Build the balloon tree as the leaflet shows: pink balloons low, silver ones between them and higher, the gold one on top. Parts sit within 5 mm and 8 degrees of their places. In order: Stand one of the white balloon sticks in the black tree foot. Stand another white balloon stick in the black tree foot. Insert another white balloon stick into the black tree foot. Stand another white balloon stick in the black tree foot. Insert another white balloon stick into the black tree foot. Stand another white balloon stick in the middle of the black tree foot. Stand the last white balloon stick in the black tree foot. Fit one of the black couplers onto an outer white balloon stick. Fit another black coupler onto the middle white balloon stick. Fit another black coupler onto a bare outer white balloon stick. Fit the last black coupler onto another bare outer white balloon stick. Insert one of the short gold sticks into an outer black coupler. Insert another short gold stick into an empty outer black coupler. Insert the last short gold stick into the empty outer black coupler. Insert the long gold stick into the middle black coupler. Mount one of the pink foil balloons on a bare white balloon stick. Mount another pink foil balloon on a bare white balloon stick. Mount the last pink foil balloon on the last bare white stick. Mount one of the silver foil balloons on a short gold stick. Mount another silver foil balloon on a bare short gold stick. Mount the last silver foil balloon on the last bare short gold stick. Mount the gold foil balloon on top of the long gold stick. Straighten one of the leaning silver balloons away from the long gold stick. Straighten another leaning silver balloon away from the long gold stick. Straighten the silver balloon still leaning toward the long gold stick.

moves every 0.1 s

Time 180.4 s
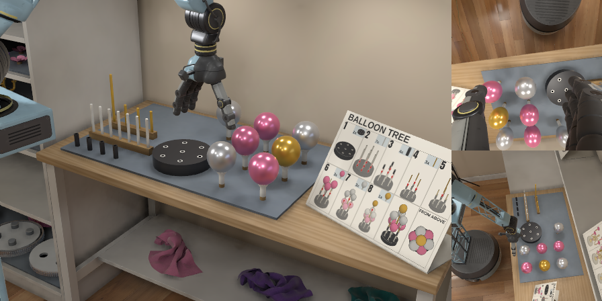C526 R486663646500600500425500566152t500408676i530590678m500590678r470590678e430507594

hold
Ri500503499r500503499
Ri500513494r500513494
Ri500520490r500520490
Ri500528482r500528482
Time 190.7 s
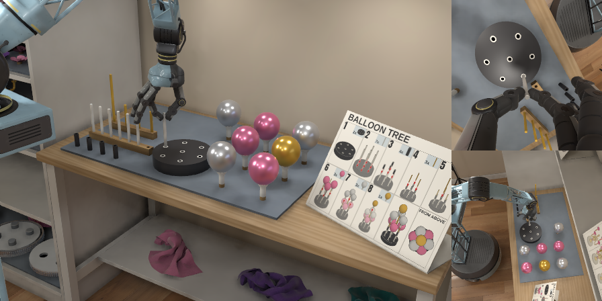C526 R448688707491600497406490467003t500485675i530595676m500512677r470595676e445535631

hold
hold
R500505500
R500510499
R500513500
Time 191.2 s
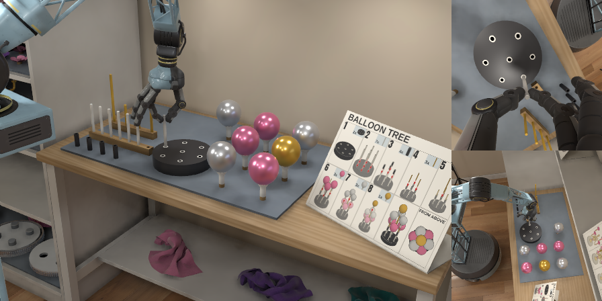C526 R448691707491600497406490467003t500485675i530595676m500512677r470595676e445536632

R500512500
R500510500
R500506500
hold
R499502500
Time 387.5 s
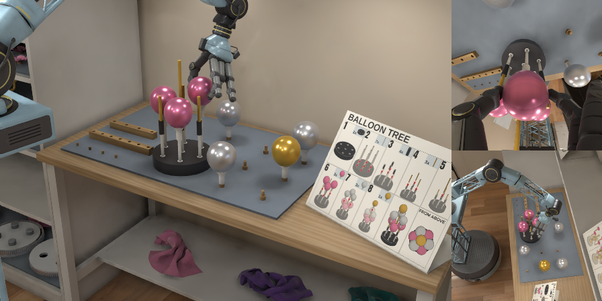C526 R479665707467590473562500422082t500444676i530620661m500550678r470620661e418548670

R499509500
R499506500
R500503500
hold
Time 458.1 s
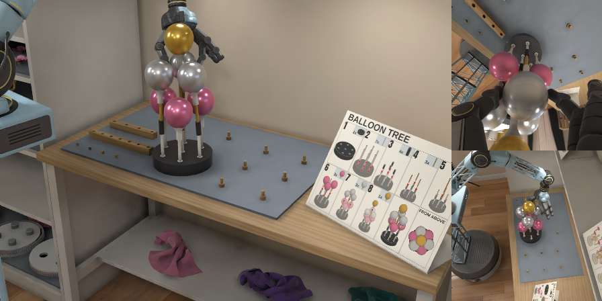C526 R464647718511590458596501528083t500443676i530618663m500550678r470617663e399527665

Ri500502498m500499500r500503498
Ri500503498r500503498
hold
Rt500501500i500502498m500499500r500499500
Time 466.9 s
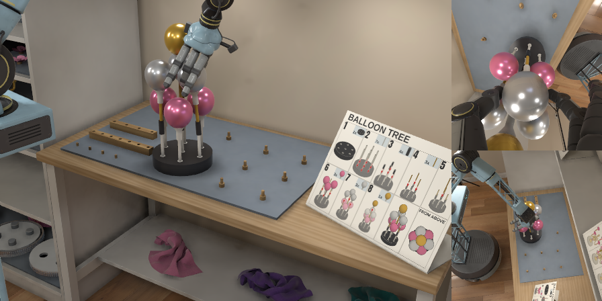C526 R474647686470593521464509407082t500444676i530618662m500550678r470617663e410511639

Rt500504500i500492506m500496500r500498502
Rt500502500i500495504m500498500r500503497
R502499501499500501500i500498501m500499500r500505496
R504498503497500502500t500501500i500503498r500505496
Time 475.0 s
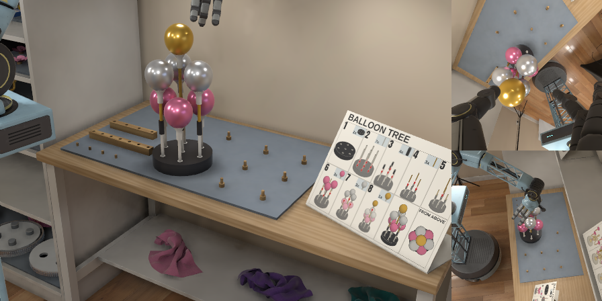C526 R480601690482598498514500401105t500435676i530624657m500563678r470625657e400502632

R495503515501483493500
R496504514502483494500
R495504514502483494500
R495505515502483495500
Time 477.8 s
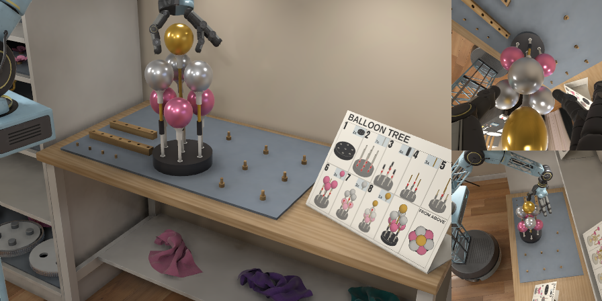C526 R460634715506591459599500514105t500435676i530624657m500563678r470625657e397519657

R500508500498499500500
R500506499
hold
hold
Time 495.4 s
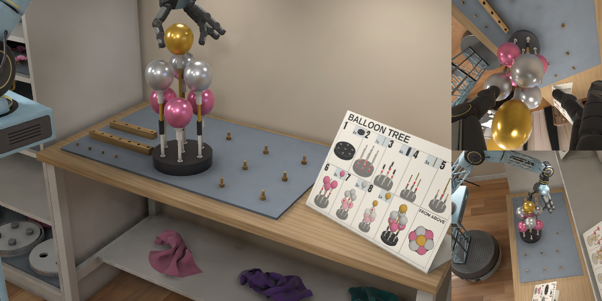C526 R463629718513590459595501533105t500434676i530622659m500563678r470625657e395517657

R490451488500486500500
R488455486500484500500
R486463484499482500500
R485470483499482500500
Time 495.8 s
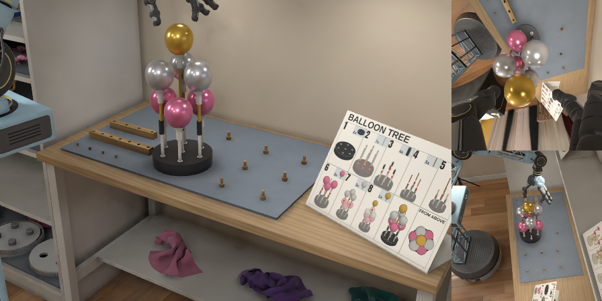C526 R459607712522591464584501555105t500434676i530622659m500563678r470625657e387505644

R485476482500482500500
R485480481500482500500
R485484481500482500500
R484488481499482500500
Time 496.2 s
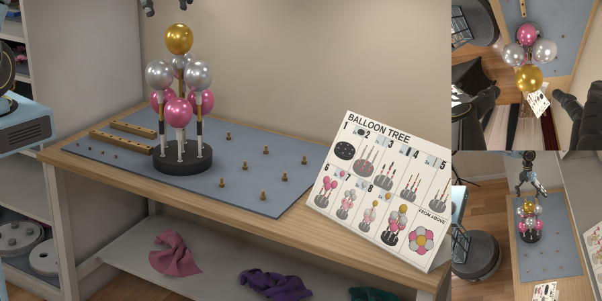C526 R453600705530591470569501573105t500434676i530622659m500563678r470625657e380495629

R485491481500483500500
R485493481500483500500
R484495481500482500500
R485496481500482500500
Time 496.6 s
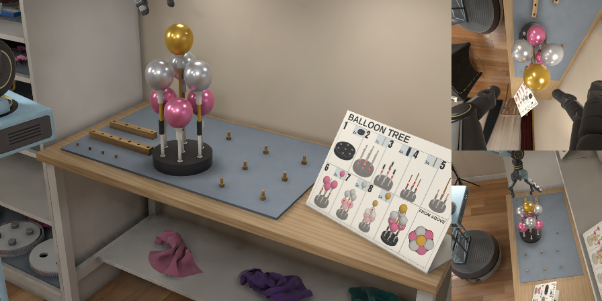C526 R447596696538590480545501589105t500434676i530622659m500563678r470625657e373488614

R485498481500483500500
R486499481500483501500
R486501482500482501500
R486501482500482501500
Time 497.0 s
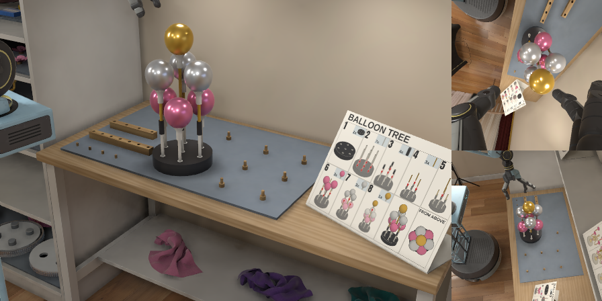C526 R442595689541591490524500597105t500434676i530622659m500563678r470625657e367484600

R487502483500483500500
R490502485500485500500
R492503489500487500500
R495502492500490501500
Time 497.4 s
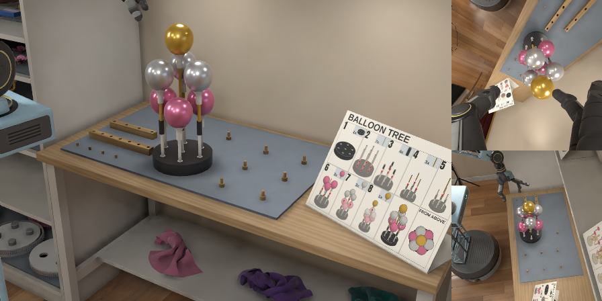C526 R437596683542591500500500600105t500434676i530622659m500563678r470625657e362483589

R497502495500493501500
R499500498500495500500
R499500499500497500500
hold
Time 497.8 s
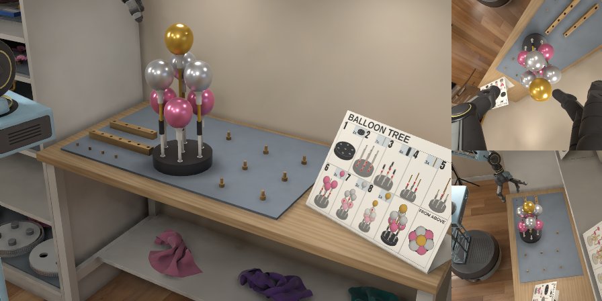C526 R436597681542591504489500599105t500434676i530622659m500563678r470625657e361482585

R500500500
hold
hold
hold
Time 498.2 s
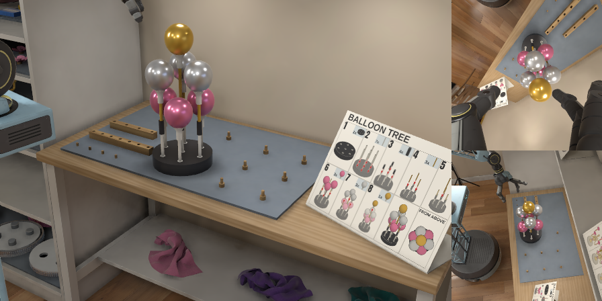C526 R436597681542591504489500599105t500434676i530622659m500563678r470625657e361482585

hold
hold
hold
hold
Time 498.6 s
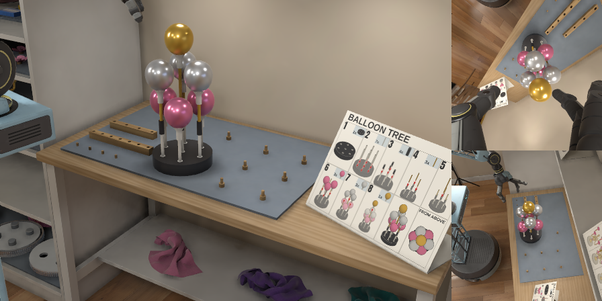C526 R436597681542591504489500599105t500434676i530622659m500563678r470625657e361482585

hold
hold
hold
hold
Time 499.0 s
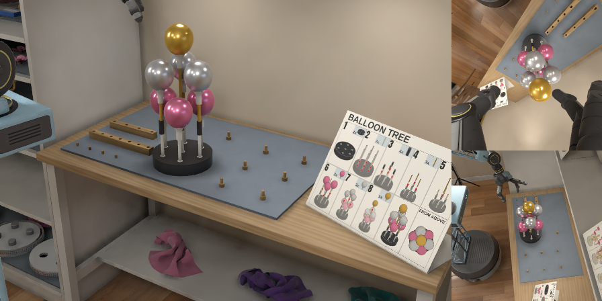C526 R436597681542591504489500599105t500434676i530622659m500563678r470625657e361482585

done
